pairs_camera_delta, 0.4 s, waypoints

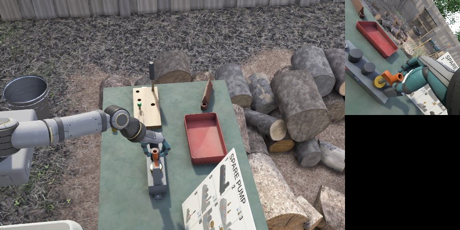R -55 124 1386, 2 74 68, 99 -12 10, 30, tips 13 18 104, 20 61 105, 5 61 105. Base. Camera 1194, -1 -73 -68

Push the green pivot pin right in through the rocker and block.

position x=+6 y=-49 z=+7 rotation rx=+9.5 ry=-1.2 rz=+1.1 grip=+1 thumb thumb_x=+0 thumb_y=+0 thumb_z=+0 index index_x=+0 index_y=+0 index_z=+0 middle middle_x=+1 middle_y=-1 middle_z=+1
